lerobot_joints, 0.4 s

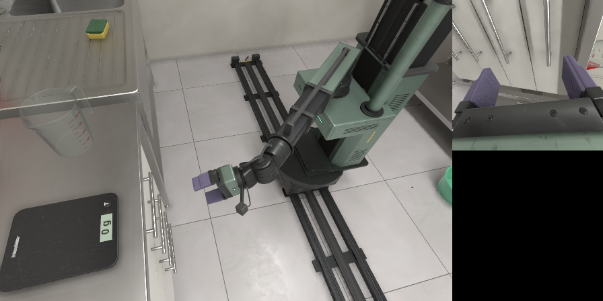R joints -42 108 108 -63 -45 -20, 684 409 797, 95 0 -32, 32 0 95, 94. Torso joints 386. Camera 728 769 1477, -17 -58 -80, -97 24 3
{"j1.pos": -41.6, "j2.pos": 108.1, "j3.pos": 108.1, "j4.pos": -62.9, "j5.pos": -45.0, "j6.pos": -20.1, "grip.pos": 100, "t1.pos": 385.5}

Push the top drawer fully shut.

{"done": true}
